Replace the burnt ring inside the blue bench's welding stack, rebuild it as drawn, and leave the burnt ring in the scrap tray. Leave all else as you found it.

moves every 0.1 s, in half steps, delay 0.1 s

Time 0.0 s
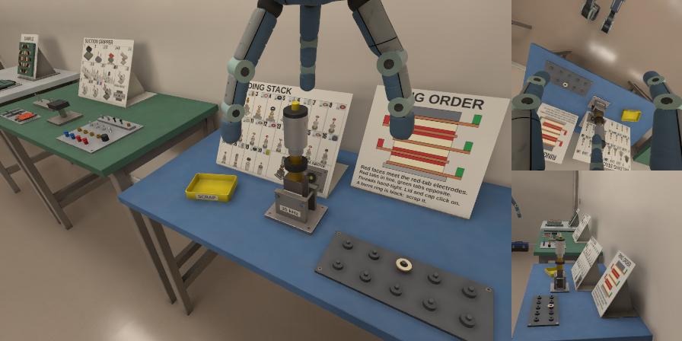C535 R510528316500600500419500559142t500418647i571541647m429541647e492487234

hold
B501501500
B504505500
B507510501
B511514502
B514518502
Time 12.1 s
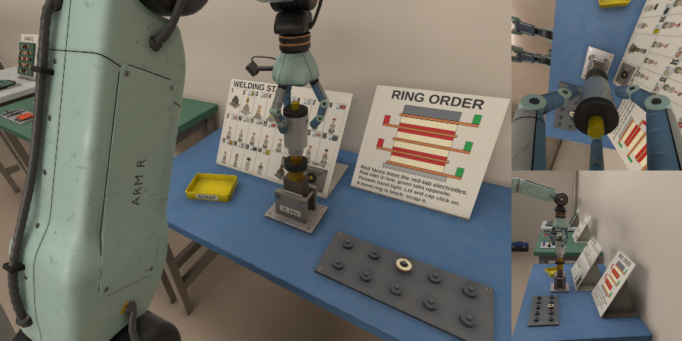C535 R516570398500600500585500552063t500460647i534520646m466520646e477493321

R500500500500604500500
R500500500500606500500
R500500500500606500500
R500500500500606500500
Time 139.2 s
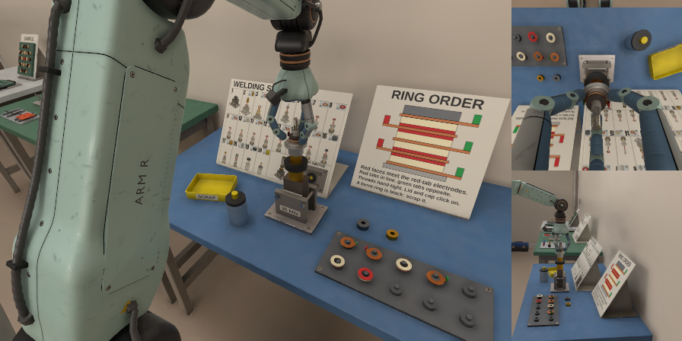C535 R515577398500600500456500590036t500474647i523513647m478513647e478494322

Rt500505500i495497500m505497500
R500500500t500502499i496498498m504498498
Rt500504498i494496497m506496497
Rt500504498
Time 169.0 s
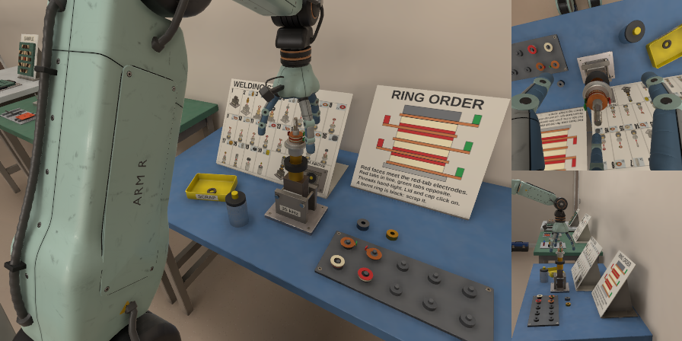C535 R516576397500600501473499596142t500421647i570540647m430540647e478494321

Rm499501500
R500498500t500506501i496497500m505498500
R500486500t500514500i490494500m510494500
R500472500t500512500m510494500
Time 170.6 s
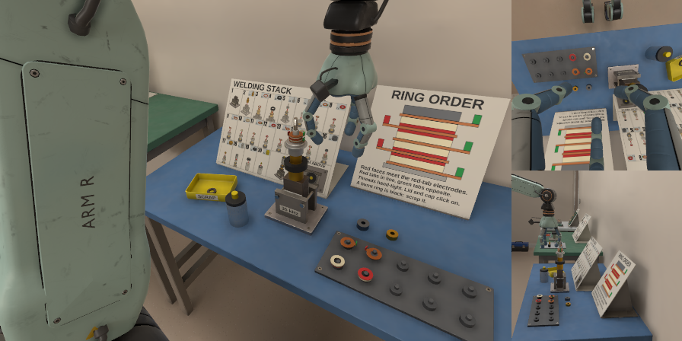C535 R535568364500600501464499593062t500454647i531518647m469518647e474487305

R529586447498494500500t500512500m504498500
R524590459500496500500t500501499i497498499m503498499
R520598465500496498500t500502499i494497498m506496498
R518600467500496498500t500502500i498499500m502499500
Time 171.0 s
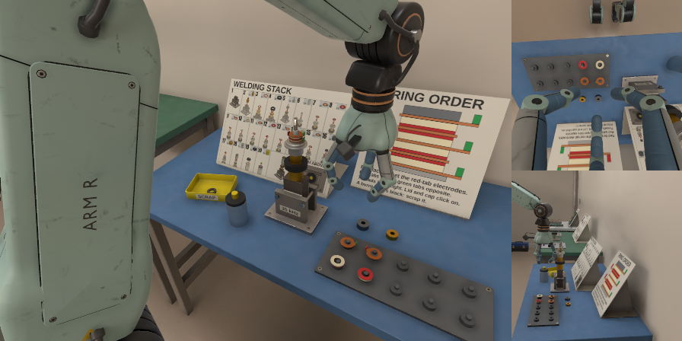C535 R540586354499600501460499592052t500463646i528516646m472516646e476487306

R516598469498496498500t500506500i497498500m503498500
R518600469498496500500t500504500i498499500
R516598471500496500500t500500501i501501500m499500500
R513594475t500501501i503502501m497502501
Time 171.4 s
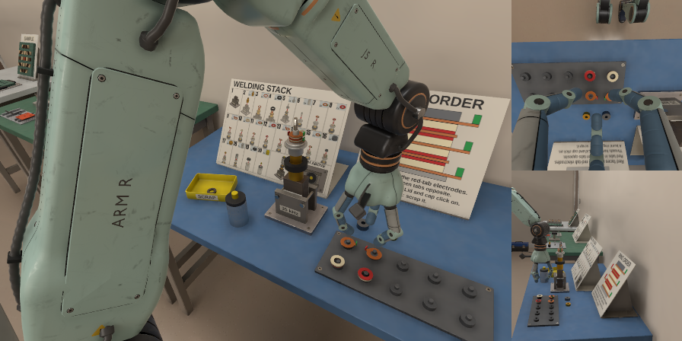C535 R544608348499600500457500590044t500467646i524514646m475514646e485491310

R509588482500498498500
R507580490t500502500
R502558494
R500536498
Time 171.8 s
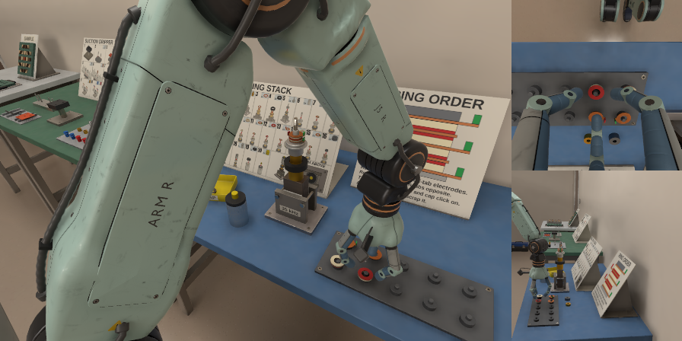C535 R546628344499600500456500590048t500468647i527516647m472516647e497499316

R500516500
hold
R500500500
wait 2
R500514500t500512500i490494500m511494500
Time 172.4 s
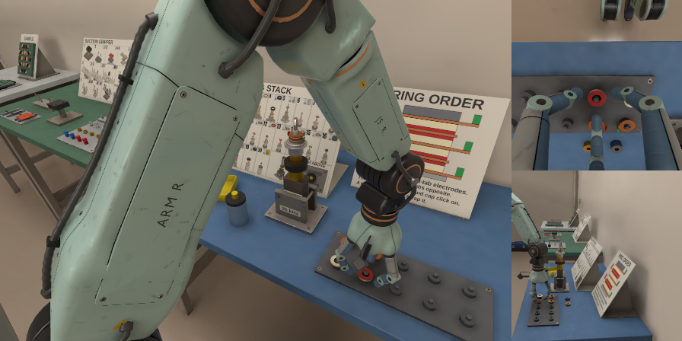C535 R546630344500600500456500590048t500468647i527516647m472516647e498500317

R498524498t500504499i496497499m504498499
R500518500t500506498i493496497m507496497
R500506500t500505500i495497500m505497500
Rt500504501i497498501m503498501
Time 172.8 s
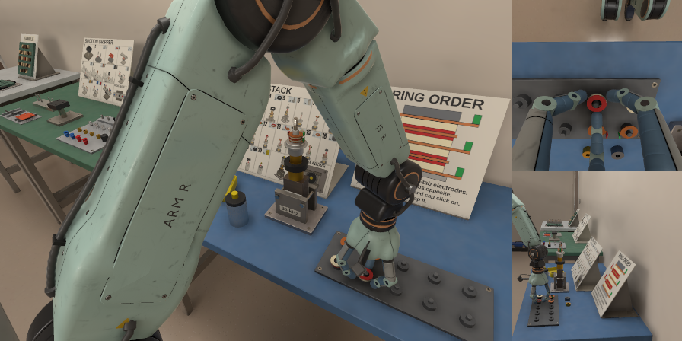C535 R546634344500600500456500590033t500475646i521512645m479512645e500502318

Rt500503501i498499501
R500498500t500501499i499499499m501499499
R500496500t500504498i495497497m505497497
R500486500
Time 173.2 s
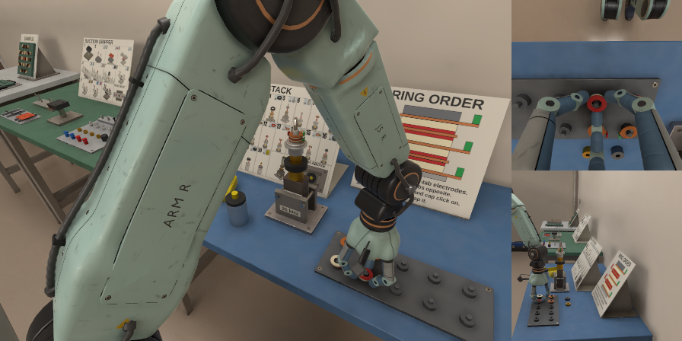C535 R546633344500600500456500590028t500478647i519511647m481511647e499502318

R500470500t500505498i495497498m505497498
R498446504
R496424508
R489410517t500504499
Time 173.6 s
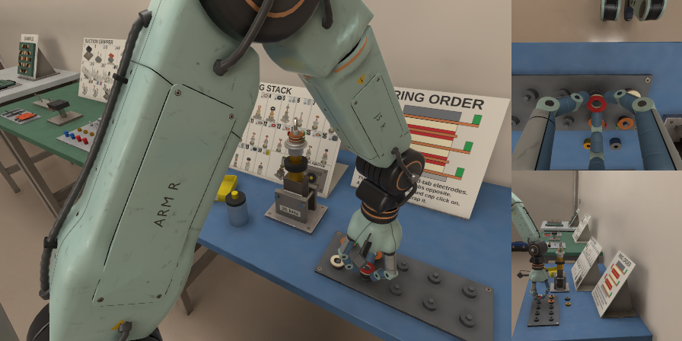C535 R546626344500600500456500590026t500479646i518510646m482511646e496498316

R485402525
R484400529
R484400529
R484400529
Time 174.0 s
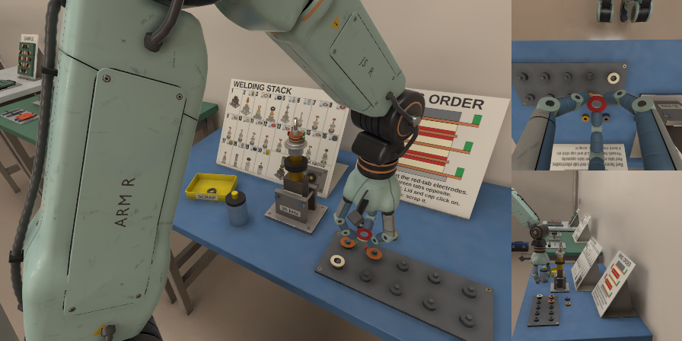C535 R543605349500600500456500590026t500479646i518511646m482511646e484491310

R484402531
R482402533
R480404535
R476408545
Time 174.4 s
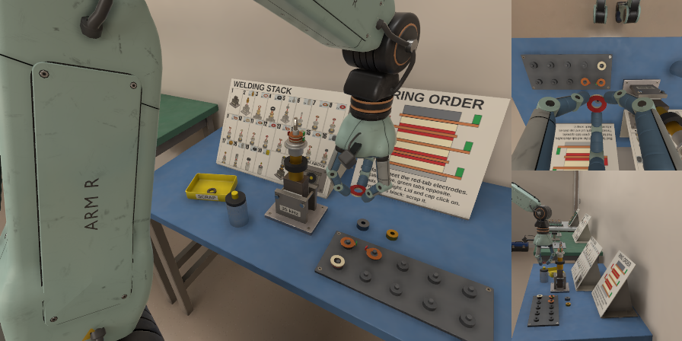C535 R539583356500600500456500590026t500479646i518511646m482511646e476487305

R469418556
R464432568
R458448578
R453466586
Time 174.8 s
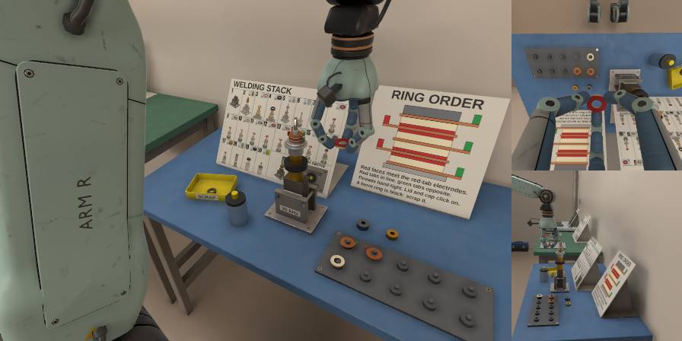C535 R532564368500600500456500590026t500479646i518511646m482511646e473487305

R451476592
R451484592
R453492586
R463510566
